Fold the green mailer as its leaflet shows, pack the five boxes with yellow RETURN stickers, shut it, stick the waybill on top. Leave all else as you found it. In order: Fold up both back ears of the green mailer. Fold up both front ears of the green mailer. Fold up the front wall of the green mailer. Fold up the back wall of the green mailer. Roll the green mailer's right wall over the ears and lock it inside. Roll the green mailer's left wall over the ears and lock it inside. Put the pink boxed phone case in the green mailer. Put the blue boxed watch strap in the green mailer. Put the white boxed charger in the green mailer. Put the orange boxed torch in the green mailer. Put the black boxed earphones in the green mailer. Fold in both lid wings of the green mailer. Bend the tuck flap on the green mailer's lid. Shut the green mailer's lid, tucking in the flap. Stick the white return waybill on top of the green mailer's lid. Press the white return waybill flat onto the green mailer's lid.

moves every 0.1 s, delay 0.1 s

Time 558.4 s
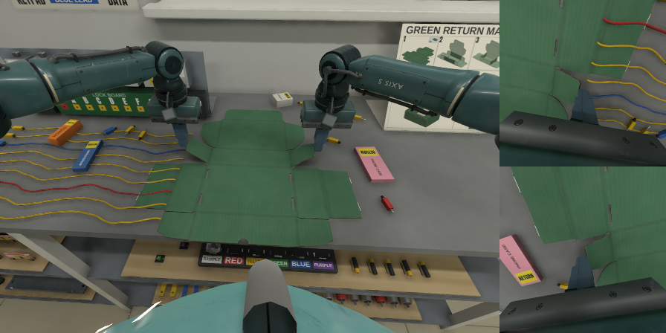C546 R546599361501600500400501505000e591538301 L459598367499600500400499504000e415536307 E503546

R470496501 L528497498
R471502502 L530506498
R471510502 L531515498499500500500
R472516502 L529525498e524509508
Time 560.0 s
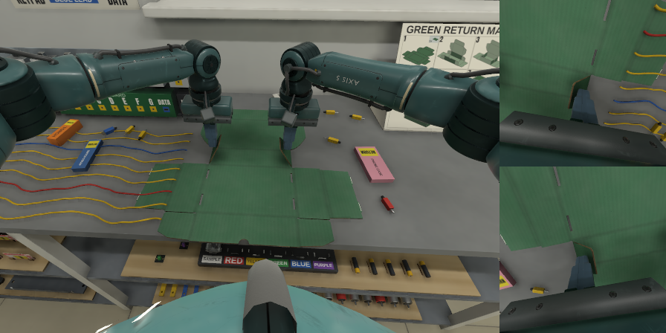C546 R529599361500600500400500505000e579538305 L476598366499600500400499504000e426535311 E503546

R524494489 L475493492
R521497480 L478497482
R518499468 L479499469
R517500459 L478500460
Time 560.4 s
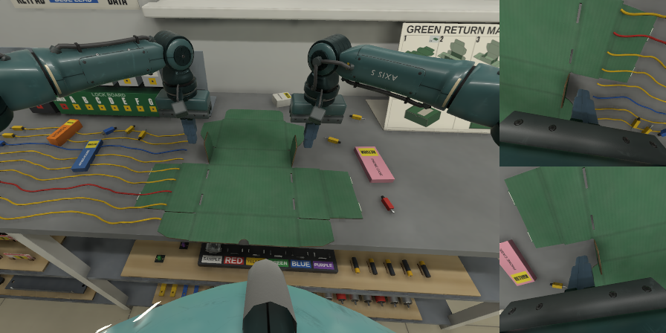C546 R540595357500600500400500504000e591536301 L464594362500600500400500504000e415534307 E503546

R515502453 L479501455e460496475
R514503451 L481502453e465495475
R512505451e531498477 L484505452
R510507451e528499477 L486507451
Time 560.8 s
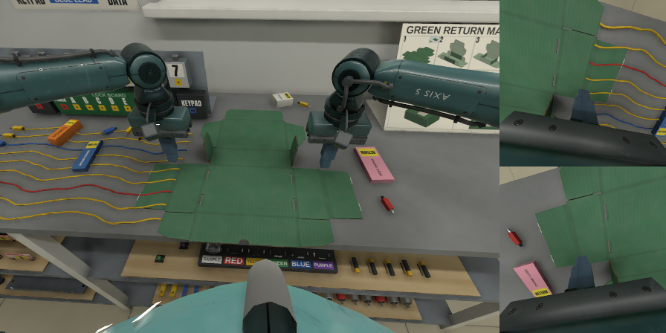C546 R547596338500600500400500504000e606536292 L456595345499600501400499504000e399532297 E503546

R507510452e522502480 L487510452
R506515454e520506481 L488514454
R504521460 L491520460
R503524469 L494524468
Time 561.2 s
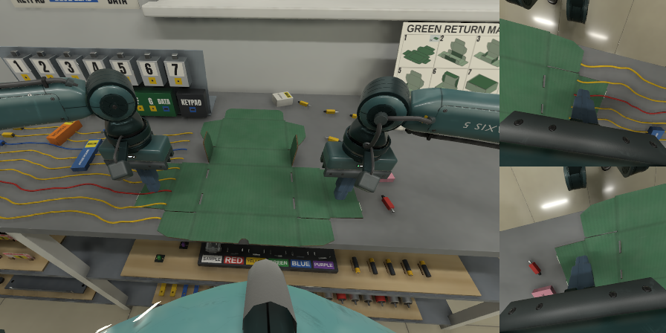C546 R550599318500600500400500504000e617536283 L450598325499600501400499504000e387534286 E503546

R501525480 L497525480
R500522489 L499522489
R500518496 L499517496
R500512499 L500511499
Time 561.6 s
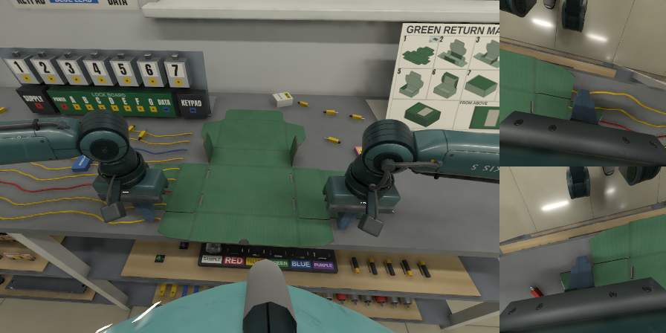C546 R551609308500600500400500505000e620541280 L449608315499600500400499504000e384538282 E503546

R500506500 L500506500
hold
hold
R498503498 L503501500
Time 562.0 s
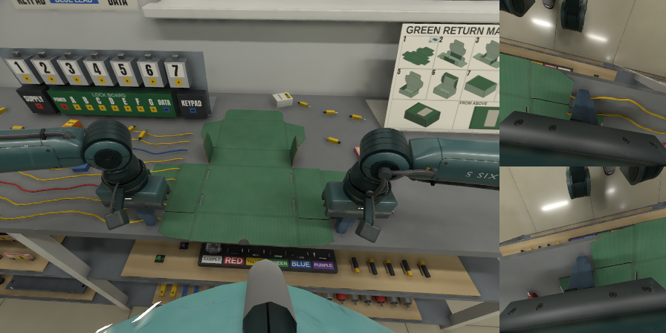C546 R551612308500600500400500505000e619542280 L449611315499600500400499504000e384539283 E503546

R495501497 L506500500
R491501497 L510500500
R490501499 L510500500
R493498500 L507497500
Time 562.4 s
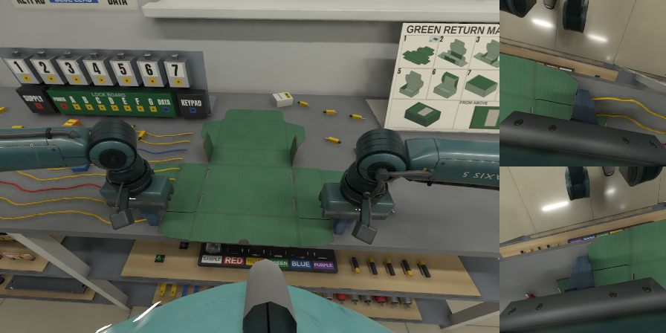C546 R549611307500600500400500504000e619542281 L451611315499600500400499504000e385539284 E503546

R495495501 L504495500
R495491501 L505491500
R493487501 L506488500
R490483500 L509483500
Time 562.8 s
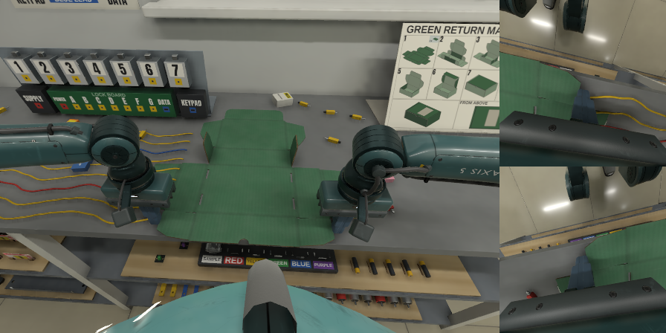C546 R549609307502600499400502505000e617542282 L452609315498600500400498504000e386538285 E503546

R487479501 L512479499
R482476501 L518477499
R478477501e489487511 L522478499
R475482501500499503500 L524482499
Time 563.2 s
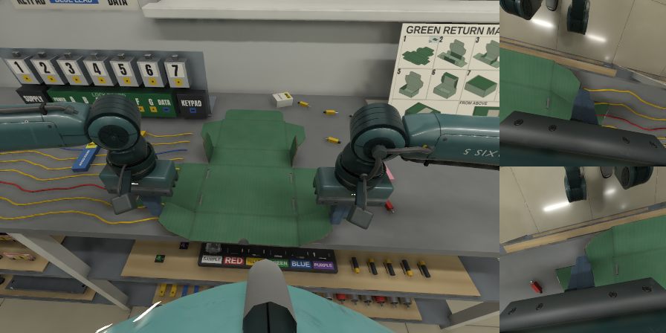C546 R544600308502600500400502505000e615538285 L456599315498600500400498504000e388536287 E503546

R473487501 L525488499e516490515
R471495501 L528496499
R470505501 L530505499
R470512502 L530512499
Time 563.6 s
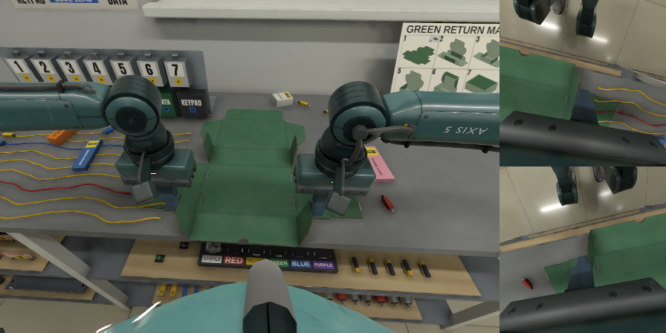C546 R534595308500600499400500504000e608534291 L467594314499600500400499504000e394531293 E503546

R471515502 L528515499
R473519502 L526519498
R477522501 L523521499
R487523500 L513523499
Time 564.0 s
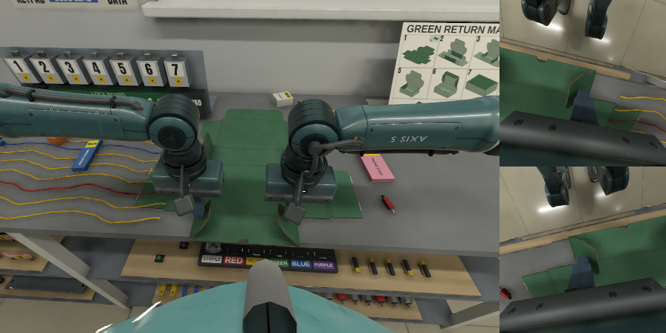C546 R522602308500600499400500504000e597538298 L478601314499600500400499504000e404534301 E503546

R495522500 L504522499
R500515501 L500515500
R500504500 L500505500
R502487500e503490499 L499487501
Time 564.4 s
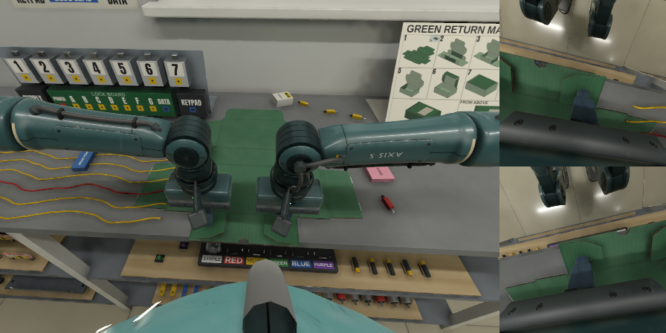C546 R520609308500600500400500504000e594542300 L480608314499600500400499504000e408539304 E503546

R505472500e507482498 L495472501
R518466500 L482467501
R531473498 L469474501
R535482499 L466482502
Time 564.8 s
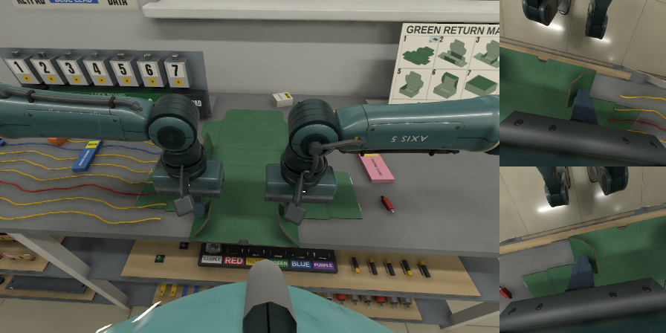C546 R525599308499600500400499504000e597537298 L475599314500600500400500504000e404534301 E503546

R530489496 L471487502499499500500
R517497486 L484486503498493500500
R505502475 L498482505498487500540e501490499
R498507469 L506483507498483501540e507488505
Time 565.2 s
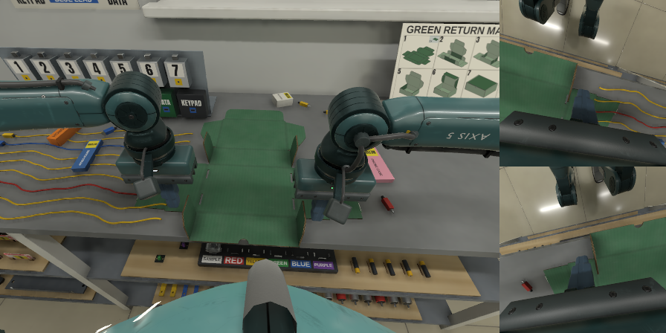C546 R535595304499600500400499504000e609535290 L466592315500600499400500498000e394532293 E503546

R494508470 L509486508497482501540
R490509478 L511489509497481500540
R487508486 L512492510497481499540
R488506494 L513494512497481499540
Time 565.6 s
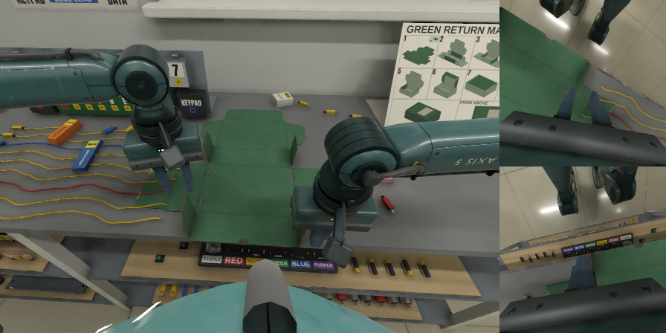C546 R532598294500600500400500504000e608536291 L470586318501600495404500472033e398528296 E503546

R490504500 L514496512498482499540
Re493498504 L516499513498482499540
L516501513498482499535
L516503512498482498500
